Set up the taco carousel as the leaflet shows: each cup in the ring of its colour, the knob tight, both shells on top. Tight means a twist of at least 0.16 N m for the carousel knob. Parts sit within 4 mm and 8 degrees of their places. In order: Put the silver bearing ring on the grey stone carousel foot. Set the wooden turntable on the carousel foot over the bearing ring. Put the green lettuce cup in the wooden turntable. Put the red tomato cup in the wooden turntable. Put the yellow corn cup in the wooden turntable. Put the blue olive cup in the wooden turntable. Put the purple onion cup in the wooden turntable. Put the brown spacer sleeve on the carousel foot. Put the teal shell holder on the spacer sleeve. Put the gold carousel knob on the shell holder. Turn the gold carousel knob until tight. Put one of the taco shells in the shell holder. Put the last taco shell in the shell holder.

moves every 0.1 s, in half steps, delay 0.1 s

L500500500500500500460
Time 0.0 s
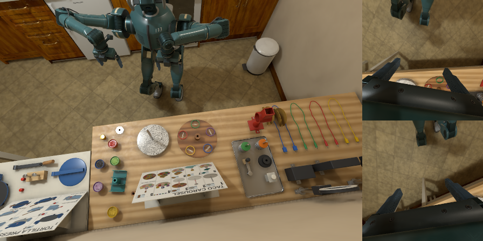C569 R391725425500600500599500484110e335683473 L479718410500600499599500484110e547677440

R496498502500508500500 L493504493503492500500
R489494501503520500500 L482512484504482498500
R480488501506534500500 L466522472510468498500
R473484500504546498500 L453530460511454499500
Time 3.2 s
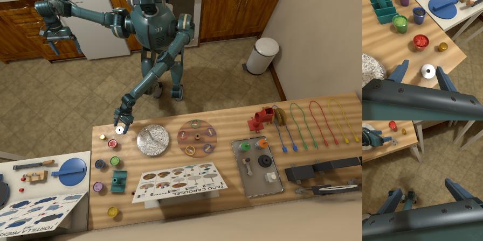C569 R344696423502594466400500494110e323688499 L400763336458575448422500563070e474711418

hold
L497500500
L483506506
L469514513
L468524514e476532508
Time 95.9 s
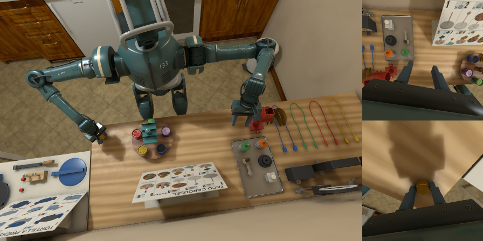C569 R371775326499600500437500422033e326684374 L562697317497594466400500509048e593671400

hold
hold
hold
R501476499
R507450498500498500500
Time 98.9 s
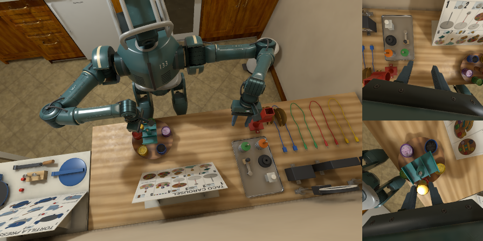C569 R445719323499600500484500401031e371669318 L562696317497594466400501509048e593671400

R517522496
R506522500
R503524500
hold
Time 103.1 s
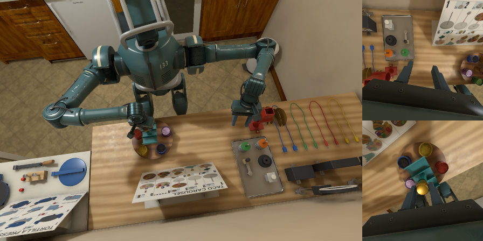C569 R450723323500600500404500528031e375665317 L562697317497594466400500509048e593671400

R496500496500604503500
R496500496500604503500
R496500496500596503510
R494500497500562503500
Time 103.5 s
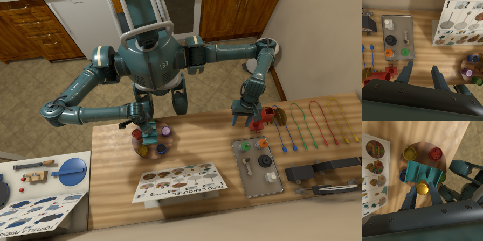C569 R450723323501600500448500586031e375662318 L562697317497594466400500509048e593671400

R494500497
hold
R500500500500492500500
R500500500500454500500
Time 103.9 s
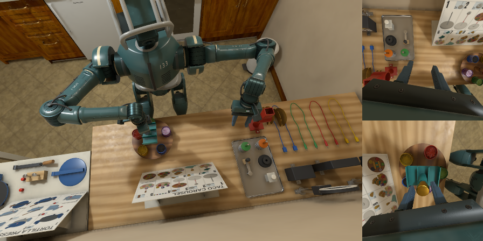C569 R449723322500600500464500593041e375661319 L562697317497594466400500509048e593671400

R500500500500414500500
R500502500500392500500
R500502500500390500500
R500500500500388500500e500510497
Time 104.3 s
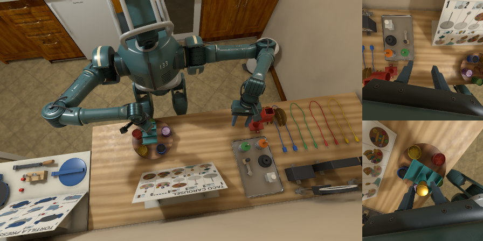C569 R449723322500600500416500554041e375664318 L562697317497594466400500509048e593671400

R500500500500390500500
R500500500500390500500
R501500501500388500500
R500500500500388500500
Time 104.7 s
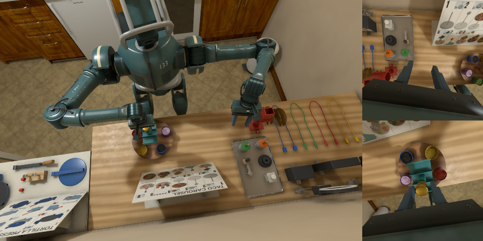C569 R449723322499600500403500476041e375667317 L562697317497594466400500509048e593671400

R500500500500388500500
R500500500501390499500e500506500
R500500500501388499500
R500500500500390500500
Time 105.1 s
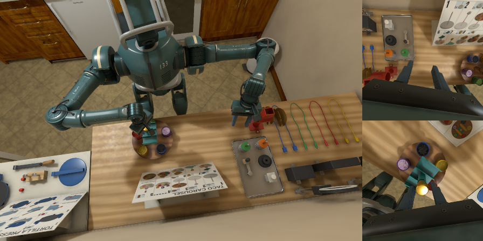C569 R449723322500600501452500412041e375669317 L562697317497594466400500509048e593671400

R500500500499390499500
R500500500499388499500
R500500500500388500500
R500500500500390500500
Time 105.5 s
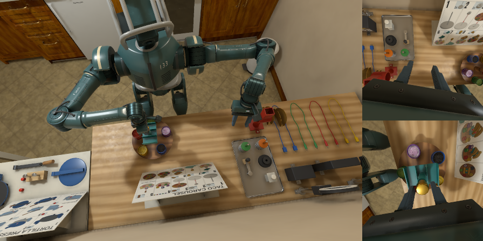C569 R449723322500600500532500405041e375672316 L562697317497594466400500509048e593671400

R501500499500390500500
R500500500500390500500e503502500
R500500500500388500500
R500500500500388500500
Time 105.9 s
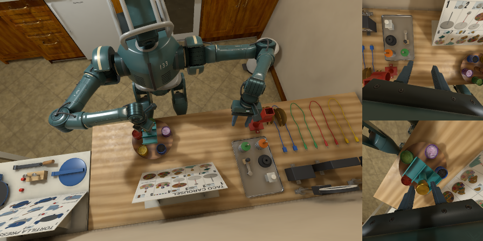C569 R449723322500600500591500458041e375674316 L562697317497594466400500509048e593671400

R500500500500390500500
R500500500500388500500
R500500500500388500500
R500500500500390500500
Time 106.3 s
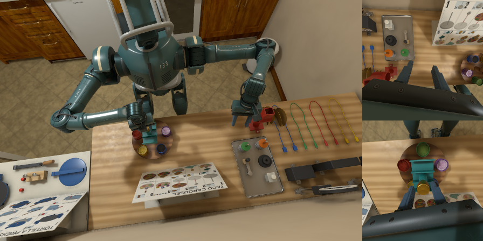C569 R449723322500600500592500539041e375676316 L562697317497594466400500509048e593671400

R500500500500390500500e503502500
R500500500500388500500
R500500500500396500500
R500500500500434500500
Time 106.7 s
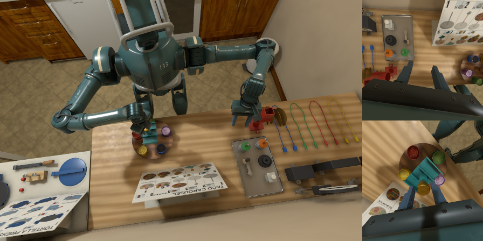C569 R449723322500600500535500594041e375678316 L562697317497594466400500509048e593672400

hold
hold
R500500500500500500500
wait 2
R500500500500500500484
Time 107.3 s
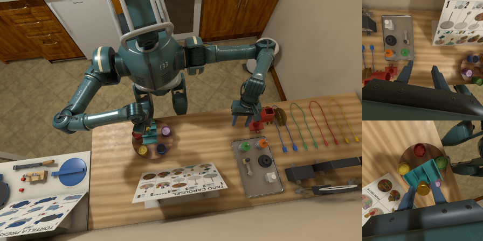C569 R449723322500600500516500599041e375679316 L562697317497594466400500509048e593672400

hold
hold
hold
R500500497500508500500
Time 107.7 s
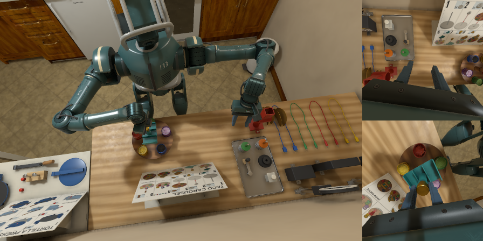C569 R449723322500600501516499599031e375679316 L562697317497594466400500509048e593672400

R500500497500546500493
R500500497499588501504
R500502497499608501500
R500502497500612500500
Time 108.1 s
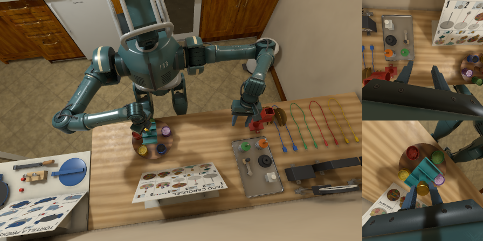C569 R450723322500600501555500583031e376679316 L562697317497594466400500509048e593672400

R500502497500612500500e500482503
R500500497499614501500
R498502496499614501500
R498502496499612501500
